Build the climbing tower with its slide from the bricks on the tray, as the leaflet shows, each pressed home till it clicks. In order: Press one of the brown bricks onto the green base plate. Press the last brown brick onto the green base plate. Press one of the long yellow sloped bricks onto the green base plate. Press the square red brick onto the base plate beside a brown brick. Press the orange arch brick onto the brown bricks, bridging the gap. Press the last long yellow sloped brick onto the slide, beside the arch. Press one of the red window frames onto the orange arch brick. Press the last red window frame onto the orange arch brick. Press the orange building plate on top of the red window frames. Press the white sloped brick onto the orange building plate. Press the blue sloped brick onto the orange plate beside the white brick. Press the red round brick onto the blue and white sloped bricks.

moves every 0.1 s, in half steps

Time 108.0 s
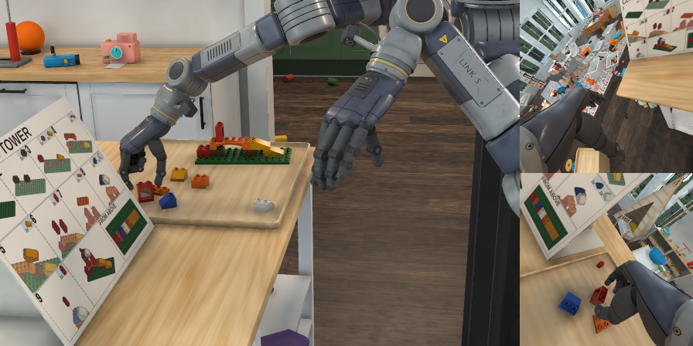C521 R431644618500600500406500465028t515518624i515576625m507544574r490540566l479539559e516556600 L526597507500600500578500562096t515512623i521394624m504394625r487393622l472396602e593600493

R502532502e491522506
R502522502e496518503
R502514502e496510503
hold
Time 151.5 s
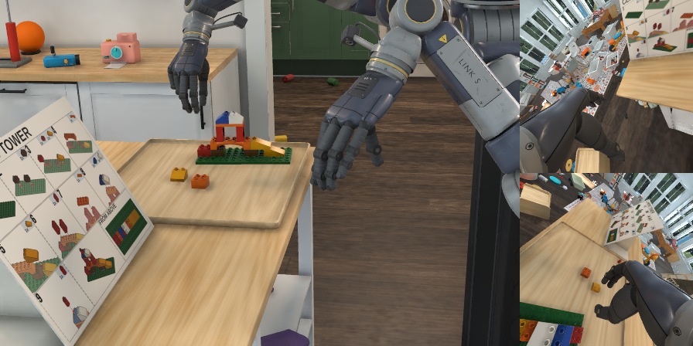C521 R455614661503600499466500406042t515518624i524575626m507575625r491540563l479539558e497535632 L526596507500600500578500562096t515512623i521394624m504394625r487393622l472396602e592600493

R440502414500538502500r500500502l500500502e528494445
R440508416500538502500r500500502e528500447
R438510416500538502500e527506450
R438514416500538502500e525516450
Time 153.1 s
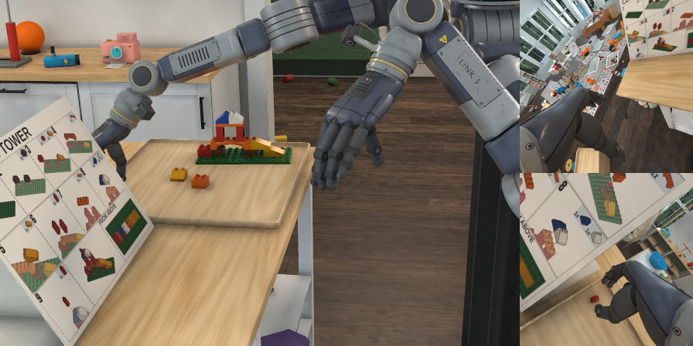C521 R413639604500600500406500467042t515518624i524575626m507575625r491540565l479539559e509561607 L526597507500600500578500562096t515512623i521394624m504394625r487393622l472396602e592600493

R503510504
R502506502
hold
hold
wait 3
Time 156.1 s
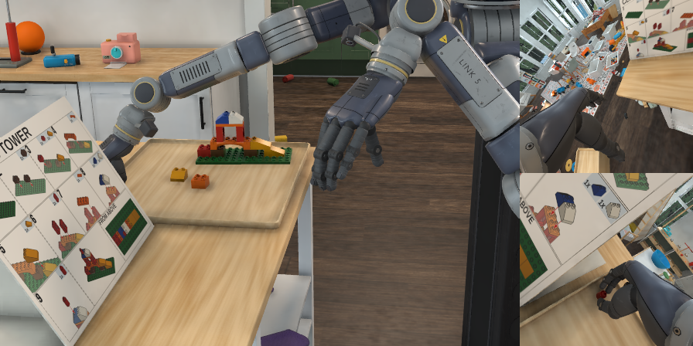C521 R413648604500600500406500467015t515531624i524561625m506560625r490540566l478539560e508566608 L526597507500600500578500562096t515512623i521394624m504394625r487393622l472396602e592600493

Rt500504500i500496500m500495500
Ri500495500m500495500
Rt500499500i500495500m500497500
Rt500504499i499498499m500498499
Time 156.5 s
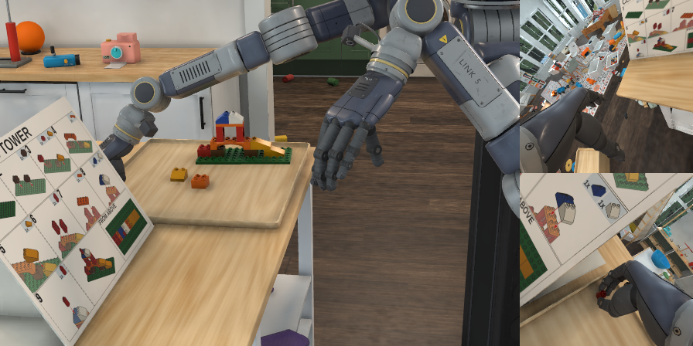C521 R413647604500600500406500467010t515532625i524557626m507555626r490540566l478539560e508566608 L526597507500600500578500562096t515512623i521394624m504394625r487393622l472396602e592600493

Rt501513496i499496498m499496497r500500498l501500498
Rt502521493i498494497m499493496r500500497
Rt502520493i498492497l501500497
R503490504i498489496m500492496r500500497l501500497
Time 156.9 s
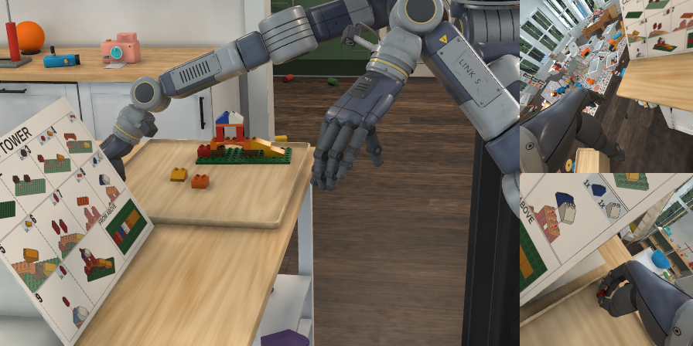C521 R413648604500600500406500467006t515536623i524559626m506554624r490540563l479539558e508566608 L526597507500600500578500562096t515512623i521394624m504394625r487393622l472396602e592600493

R503472504r500500497e500480498
R508448511r500500497l500500498e508462490
R522426526r500500497l500500498e515444485
R538418545500498500500e523432481
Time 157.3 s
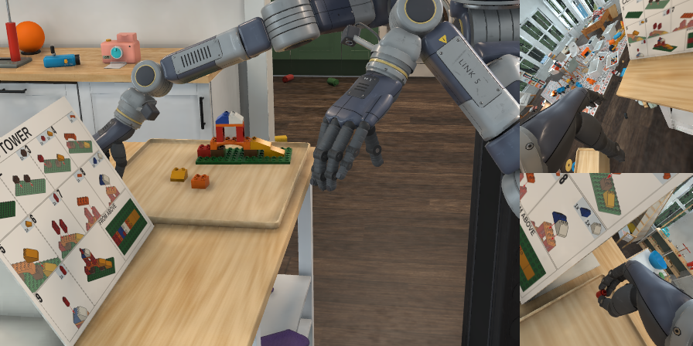C521 R415637607500600500406500467006t515536623i525559625m506554624r491540560l479539555e510558605 L526597507500600500578500562096t515512623i521394624m504394625r487393622l472396602e593600493

R551422563m499493497r500501497l500501498e522426487
R560432578502496500500e523428493
R568444586502496498500e518436500
R571454592500496498500i497488495r499501499l500501499e512444508
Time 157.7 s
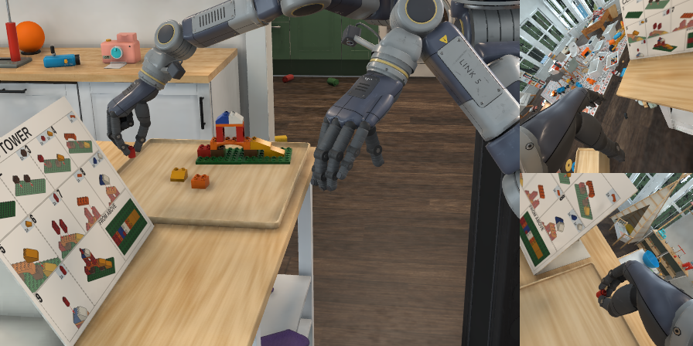C521 R428622622500600500406500465005t515536623i525559626m506552624r491541557l479540553e515542603 L526597507500600500578500562096t515512623i521394624m504394625r487393622l472396602e592600493

R572462596500496498500e507464507
R575466597500496498500e503486504
R575472597500496498500i497487495m500496498r500501499l500501499e495502503
R575476597500496500500e484508511
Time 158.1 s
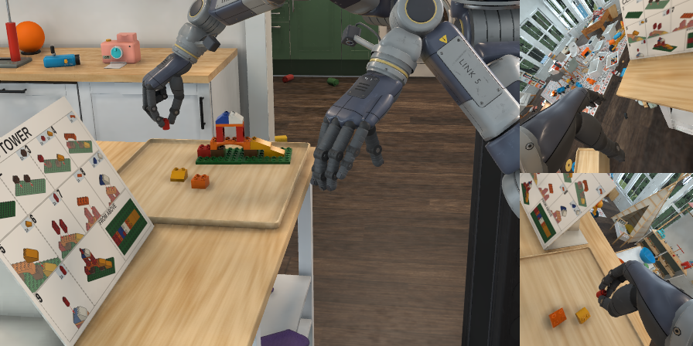C521 R444615643500600500407500462005t515536623i524559625m505552624r490542557l478541552e516537604 L526596507500600500578500562096t515512623i521394624m504394625r487393622l472396602e592600493

R575482599500496500500e474498524
R575486599500496498500e465490538
R575492601500496498500e457492549
R574498595e456496556
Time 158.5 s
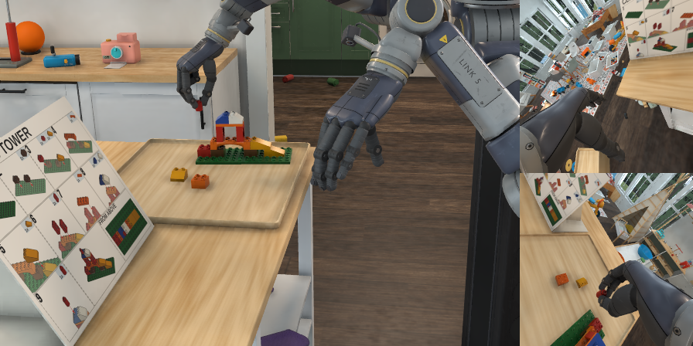C521 R460611664499600500409499460005t515536623i524559625m505552624r490542556l478542551e509536612 L526597507500600500578500562096t515512623i521394624m504394625r487393622l472396602e593600493

R568506586500498498500e455502558
R552514567500496498500e460508553
R533522544
R519522523
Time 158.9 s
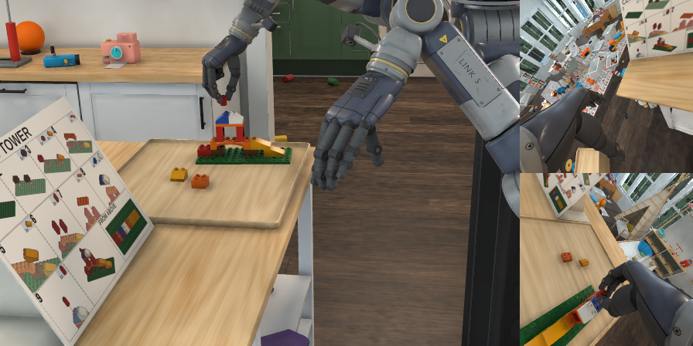C521 R471614678500600500409500458005t515536623i524559625m505552624r490542556l478542551e501537623 L526596507500600500578500562096t515512623i521394624m504394625r487393622l472396602e592600493

R508516509
R503512504
hold
R502502502
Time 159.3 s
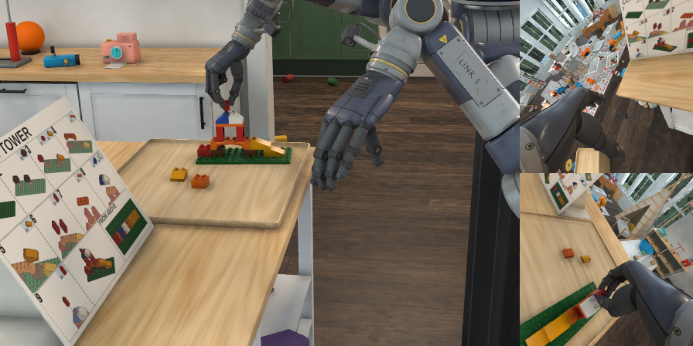C521 R472617679500600500409500458005t515536623i524559625m505552624r490542556l478542551e499539625 L526597507500600500578500562096t515512623i521394624m504394625r487393622l472396602e592600493

Rt501516494i497486495m500497499r500501500
hold
hold
hold
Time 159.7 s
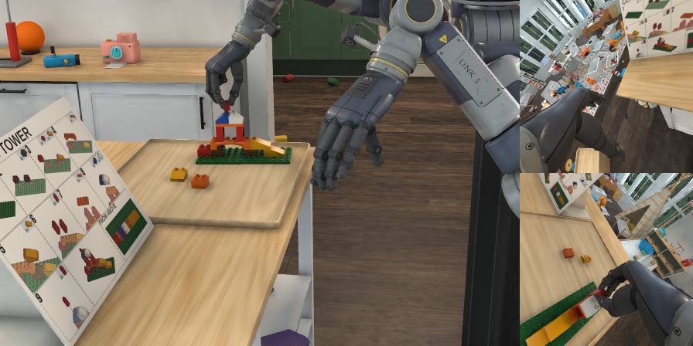C521 R472617679500600500409500458005t515536623i525558626m505552624r490543556l478542551e500539625 L526596507500600500578500562096t515512623i521394624m504394625r487393622l472396602e592600493

hold
hold
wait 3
R501504506493500507500
R502508512488500513500
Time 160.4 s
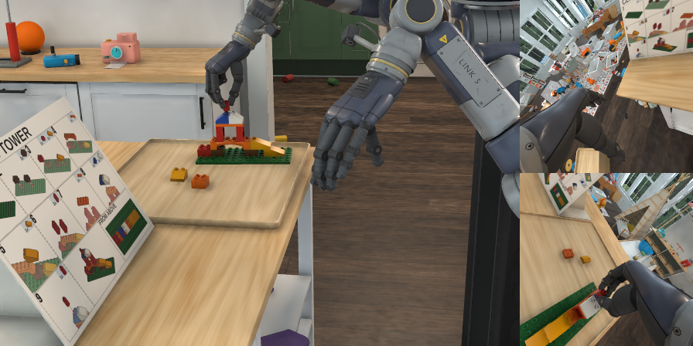C521 R472617679498600498409498458005t515536623i525558626m505553624r490543556l478542551e499539626 L526597507500600500578500562096t515512623i521394624m504394625r487393622l472396602e592600493

R502508512
R499508506496500503500
R498508500
R498506500
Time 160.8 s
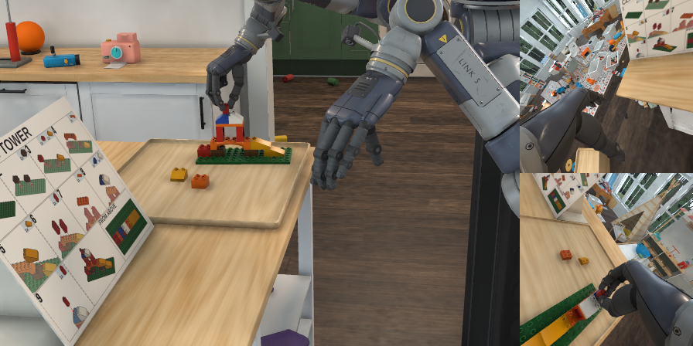C521 R472619680495600494410492458005t515536623i525558626m505552624r490543556l478542551e496540630 L526596507500600500578500562096t515512623i521394624m504394625r487393622l472396602e592600493

R500506502i496486494
R502510502
R502512502
R502514502e497502507
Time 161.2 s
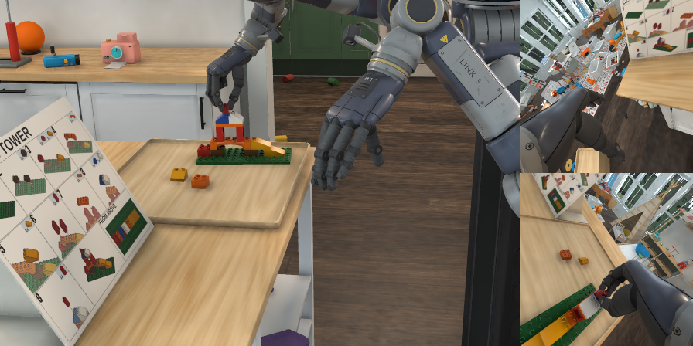C521 R472620680494600494410492458005t514536623i523558625m505552624r490543556l478542551e496541630 L526596507500600500578500562096t515512623i521394624m504394625r487393622l472396602e592600493

hold
R502506502
hold
hold
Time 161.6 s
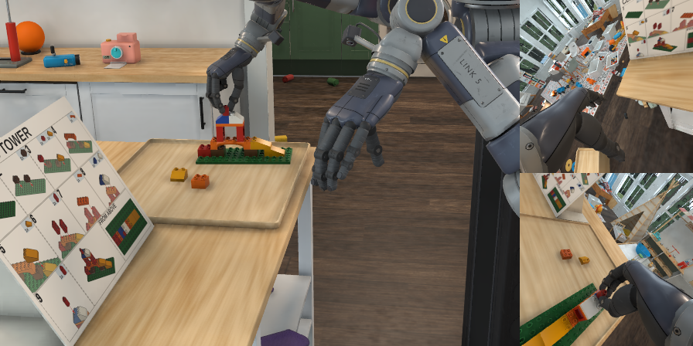C521 R472621680494600494410492458005t514536623i523558625m505552624r490543556l478542551e496541631 L526597507500600500578500562096t515512623i521394624m504394625r487393622l472396602e592600493

R500504502t502512496i498489496m500498499
R500500502t501504499i499496499m500499500
Rt500499500i500501500m500501500
R502498502t500498500i500502500m500502500
R502484502t500497500i500503500m500504500
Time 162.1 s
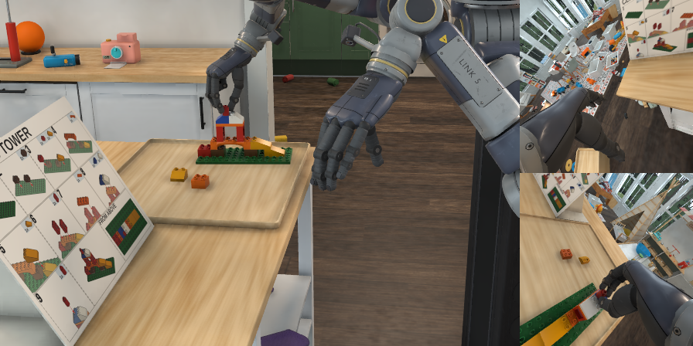C521 R472621680495600494410493458008t514534624i523561626m505553624r490543556l478542551e496541630 L526597507500600500578500562096t515512623i521394624m504394625r487393622l472396602e592600493

R502464502t500496500i500504500m500505500
R502442500t501488501i500511500m500517501r500499502l501498502
R502428500502500498500t501480501i500519500m500523501r500498506l501497503e523460483
R502432500505500495500i500517500m501522501r500499504l500498505e523476473
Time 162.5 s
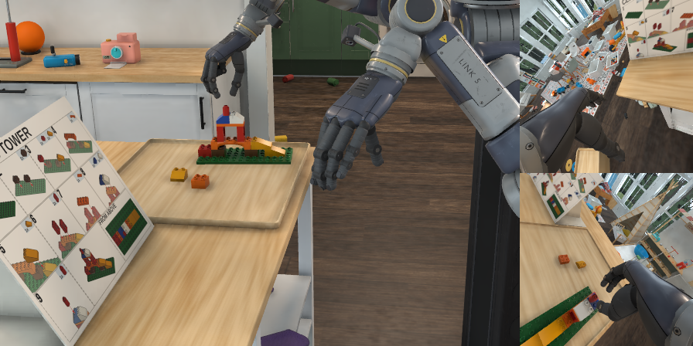C521 R471609680495600495410493458033t514522624i523572626m505569625r490542558l479540553e499535628 L526596507500600500578500562096t515512623i521394624m504394625r487393622l472396602e592600493

R502446502509502492500r500499503l500499504e516504468
R502470500507500493500m501506500r500500502e509512474
R502490500505500495500l501500502
Rr500500502
